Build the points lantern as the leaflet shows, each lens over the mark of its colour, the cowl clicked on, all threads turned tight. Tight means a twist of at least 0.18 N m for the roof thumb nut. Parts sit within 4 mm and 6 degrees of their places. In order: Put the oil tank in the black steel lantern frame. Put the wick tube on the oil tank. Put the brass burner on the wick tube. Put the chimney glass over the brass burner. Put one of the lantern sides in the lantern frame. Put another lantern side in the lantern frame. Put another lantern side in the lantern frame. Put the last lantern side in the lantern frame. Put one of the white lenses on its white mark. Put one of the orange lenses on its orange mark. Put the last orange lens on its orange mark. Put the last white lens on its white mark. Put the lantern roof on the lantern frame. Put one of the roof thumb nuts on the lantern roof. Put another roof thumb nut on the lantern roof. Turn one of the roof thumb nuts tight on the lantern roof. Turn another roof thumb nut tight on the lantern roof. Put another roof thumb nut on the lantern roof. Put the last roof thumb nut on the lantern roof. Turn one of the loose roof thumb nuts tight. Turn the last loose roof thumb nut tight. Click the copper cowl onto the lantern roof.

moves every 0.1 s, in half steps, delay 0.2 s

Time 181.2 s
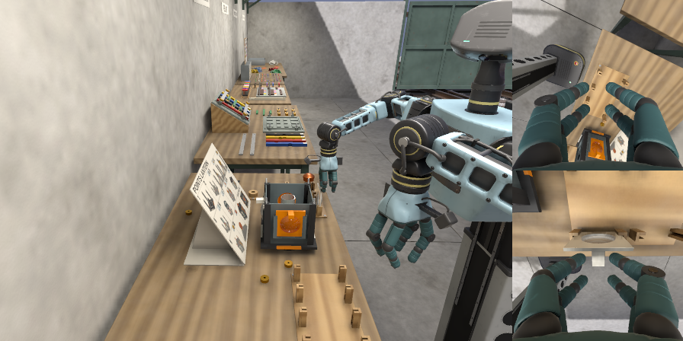C523 R568645548505600500502500600031t518476630i519524631m481523631r481477631e634570576 L564596377500600500406500465022t519519631i519481631m481481631r481519631e613561322

Rt500499501i500501501m500500501r500499501
Rt500499501m500502501r500498501
hold
hold
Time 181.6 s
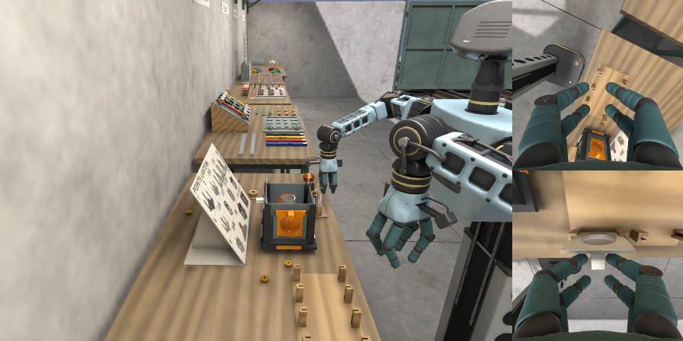C523 R568647547505600500502500600025t518478630i519520630m481518630r481481630e633570576 L564596377500600500406500465022t519519631i519481631m481481631r481519631e613561322

Rt500505500i500495500m500495500r500505500
Ri500495500
Rt500505500i500495500r500505500
Rt500505500i500495500m500495500r500505500
Rt500505500i500495500m500495500r500505500
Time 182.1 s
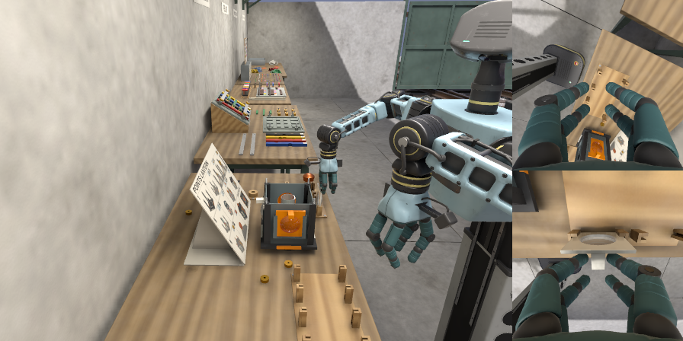C523 R568647547505600500502500600022t518481631i519519631m481518631r481482631e633570576 L564596377500600500406500465022t519519631i519481631m481481631r481519631e613561322

Rt500505500i500495500m500495500r500505500
Rt500499500i500500499m500495500r500505500
Ri500500499m500495500r500505500
Rt500499499m500495500r500505500
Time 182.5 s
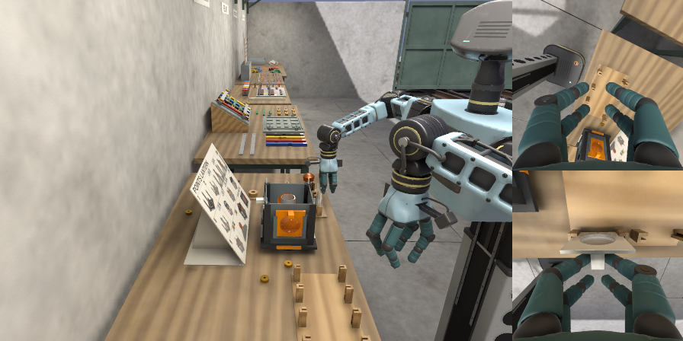C523 R568647547505600500502500600015t518485632i519516632m481512631r481487631e633570576 L564596377500600500406500465022t519519631i519481631m481481631r481519631e613561322

Rm500495500r500505500
Rt500505499i500494499m500495498r500505498
Rt500511496i500485494m500488493r500512493
Rt500516494i500477490m500480488r500520488
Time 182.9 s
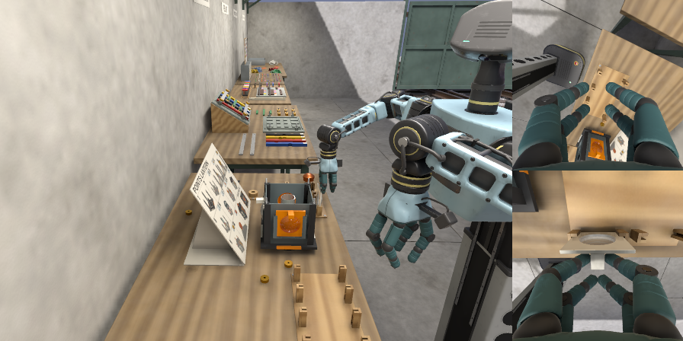C523 R568647547505600500502500600017t518484631i519517631m481507631r481493631e633570576 L564596377500600500406500465022t519519631i519481631m481481631r481519631e613561322

Rt500516493i500476488m500479487r500521487
R501490501i500476488
R501476501
R501446499
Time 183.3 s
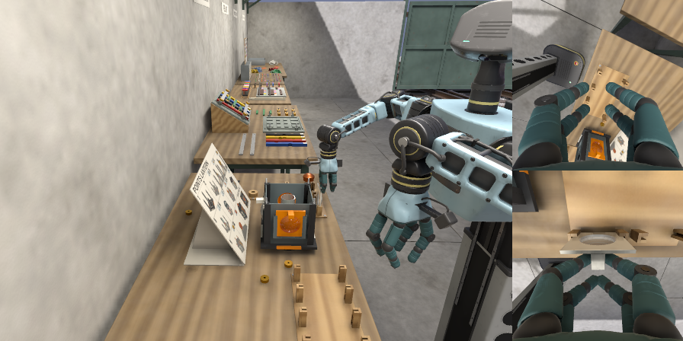C523 R568647547505600500502500600012t518487630i519515631m481505630r481495630e633570576 L564596377500600500406500465022t519519631i519481631m481481631r481519631e613561322

R501410499
R502376496
R500352492
R495340472501500499500
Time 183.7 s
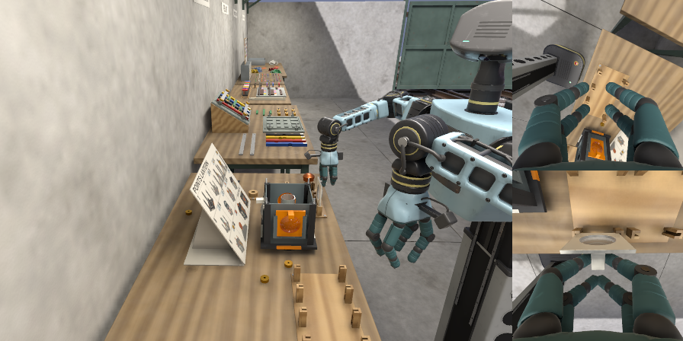C523 R568637548505600500502500600012t518487630i519515631m481505630r481495630e635570576 L564596377500600500406500465022t519519631i519481631m481481631r481519631e613561322

R484336440
R474346400
R463368363
R458402338e352414470
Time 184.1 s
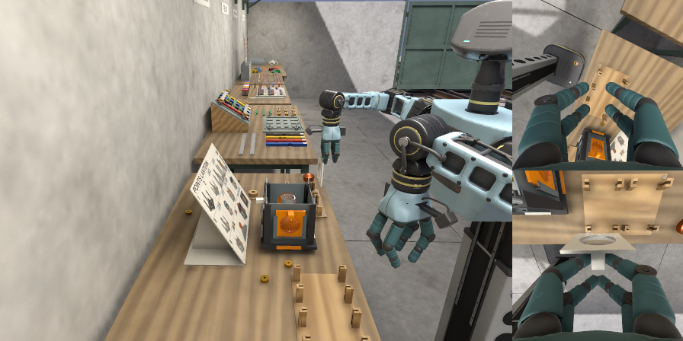C523 R566611542505600500502500600012t518487630i519515631m481505630r481495630e633568576 L564596377500600500406500465022t519519631i519481631m481481631r481519631e613561322

R456438324
R458468332
R465488354
R474502389
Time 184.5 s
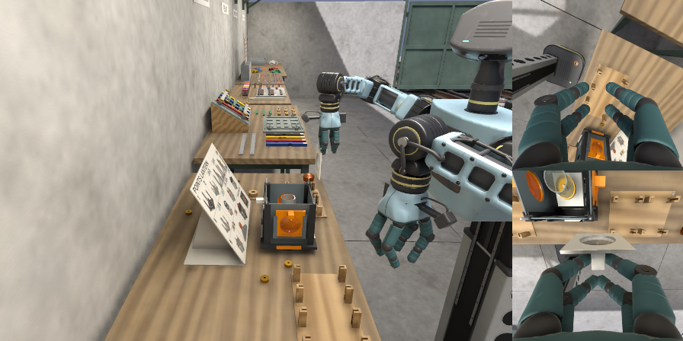C523 R559595516505600501502499600012t518487630i519515631m481505630r481495630e610556573 L564596377500600500406500465022t519519631i519481631m481481631r481519631e613561323

R486514430
R494534465
R499558487
R502572496e494520503
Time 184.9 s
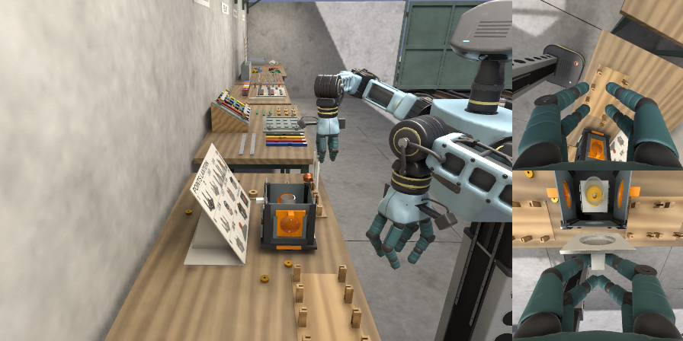C523 R554596499506600501502499600012t518487630i519515631m481505630r481495630e593548563 L564596376500600500406500465022t519519631i519481631m481481631r481519631e613561322

R503566500e497518503
R503546500e499510501
hold
R503508500
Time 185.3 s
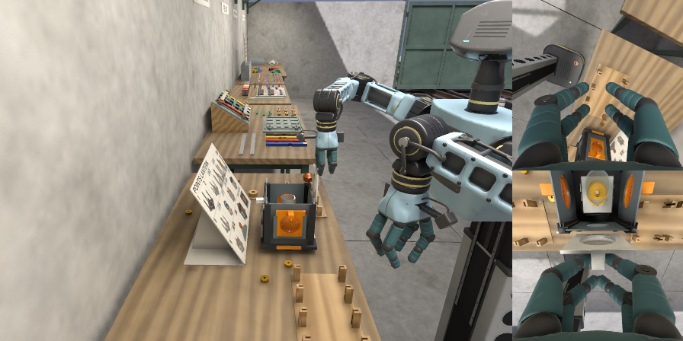C523 R554607498506600501502499600012t518487630i519515631m481505630r481495630e591551563 L564596377500600500406500465022t519519631i519481631m481481631r481519631e614561322

hold
hold
R501500501500500503500
R501504501500500511500
R503508503500500523500
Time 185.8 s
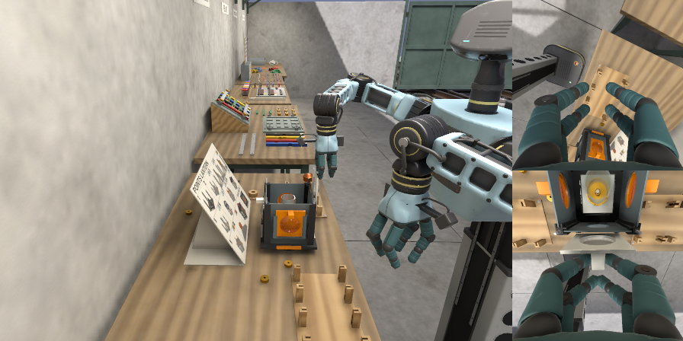C523 R554609498506600500502500600012t518487630i519515631m481505630r481495630e591551563 L564596377500600500406500465022t519519631i519481631m481481631r481519631e614561322

R504512502498500530500
R504512502499500534500
R503512500499500528500
R501512501500500520500
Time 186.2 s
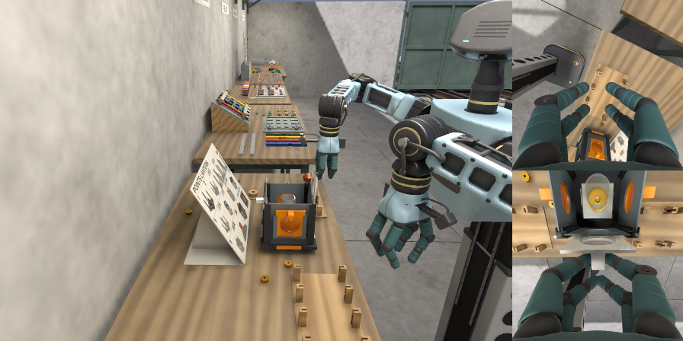C523 R554610498496600500502500600012t518487630i519515631m481505630r481495630e594552565 L564596377500600500406500465022t519519631i519481631m481481631r481519631e613561322

R500514500501500513500
R500514500500500508500
R500514500500500508500
R501514501500500508500
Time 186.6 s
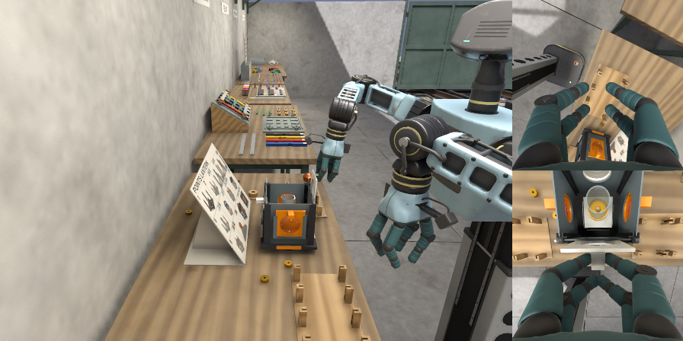C523 R554612498483598500502500600012t518487630i519515631m481505630r481495630e597554567 L564596377500600500406500465022t519519631i519481631m481481631r481519631e613561322

R501514501500500508500
R501514501500500508500
R501510501
hold
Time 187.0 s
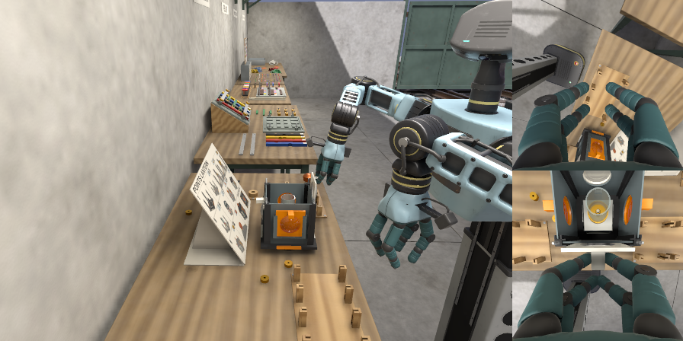C523 R553615498478598500502500600012t518487630i519515631m481505630r481495630e597555567 L564596377500600500406500465022t519519631i519481631m481481631r481519631e613561322

hold
hold
R501520499
R501542499501500501500
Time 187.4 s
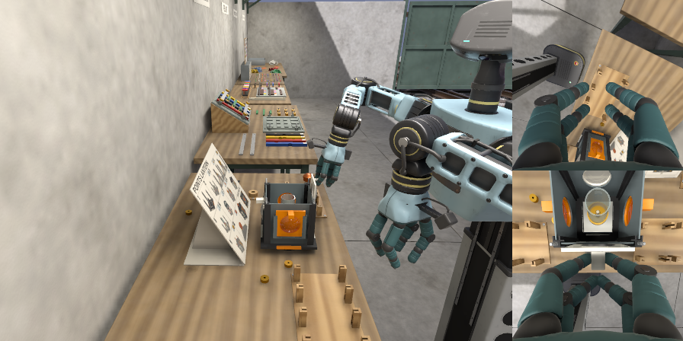C523 R553616498476597500502500600012t518487630i519515631m481505630r481495630e598556567 L564596377500600500406500465022t519519631i519481631m481481631r481519631e613561322

R501564499
R501572501
R501568501e490518498
R503558503e492512497
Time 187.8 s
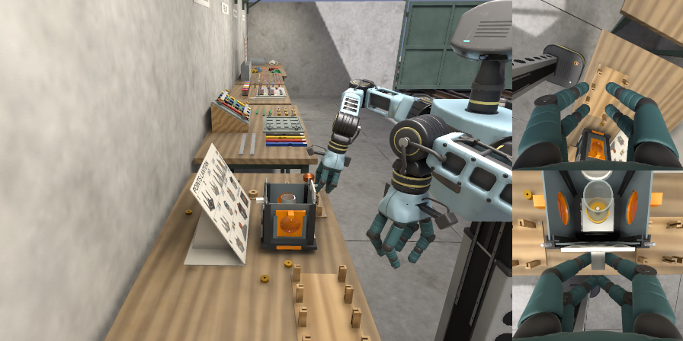C523 R553623498476597501502500600012t518487630i519515631m481505630r481495630e596557567 L564596377500600500406500465022t519519631i519481631m481481631r481519631e613561322

R503544500
R503530500
R503516500
hold
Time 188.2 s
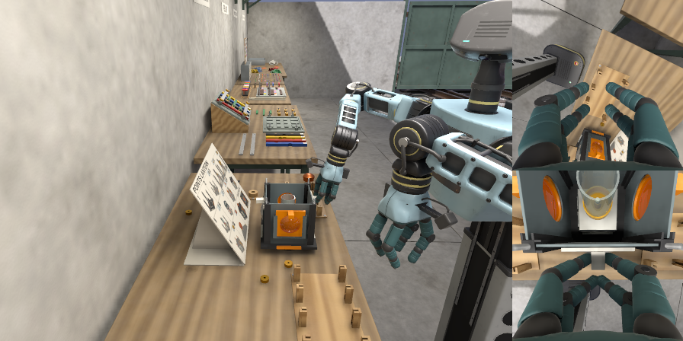C523 R553633498476597501502500600012t518487630i519515631m481505630r481495630e594560566 L564596377500600500406500465022t519519631i519481631m481481631r481519631e613561322

hold
hold
hold
Rt500507498i500487495m500489495r500511495
Rt500501500i500501500m500499500r500499500
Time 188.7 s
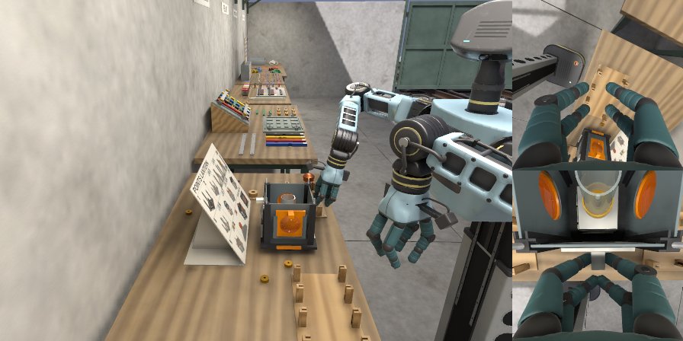C523 R553634498476597501502500600012t518486630i519515631m481505630r481495630e594561566 L564596377500600500406500465022t519519631i519481631m481481631r481519631e613561322

R501498501t500498500i500502500m500502500r500498500
Rt500496500i500504500m500504500r500496500
R501496501t500489500i500510500m500515500r500486500
Rt500486500i500512500m500517501r500483501
R503494500t500493500i500506500m500515500
R503494500m500509500r500492500
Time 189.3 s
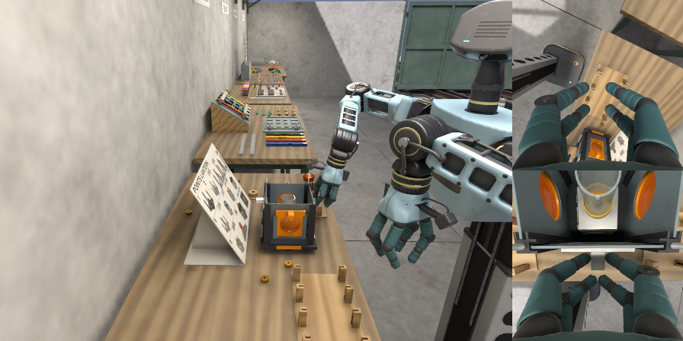C523 R553634498476597501502500600023t518481631i519520631m481511630r481489630e594561566 L564596377500600500406500465022t519519631i519481631m481481631r481519631e613561322

R503486500r500496500
R501474501
R501446501
R501422501
